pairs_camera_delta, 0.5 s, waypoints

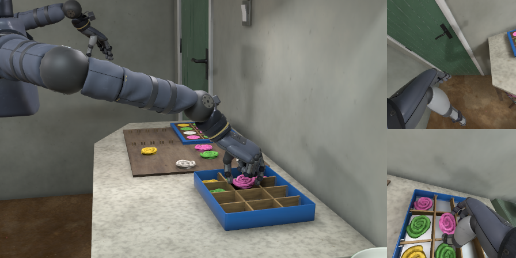R 126 123 1118, 4 91 42, 98 5 -20, 34, tips 14 12 124, 15 77 125, 6 45 62, -10 43 56, -22 42 51. L -390 -293 1893, 0 97 24, -68 18 -71, 96, tips 15 12 123, 21 -106 124, 4 -106 125, -13 -107 122, -28 -104 102. Base. Camera 436, 0 -97 -24

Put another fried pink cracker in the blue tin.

R: position x=+0 y=+1 z=+0 grip=+10 thumb thumb_x=+1 thumb_y=-6 thumb_z=+0 index index_x=+0 index_y=+10 index_z=+0 middle middle_x=+0 middle_y=-1 middle_z=+6 ring ring_x=+0 ring_y=-1 ring_z=+4 little little_x=+0 little_y=-2 little_z=+3 | L: position x=+0 y=+0 z=+0
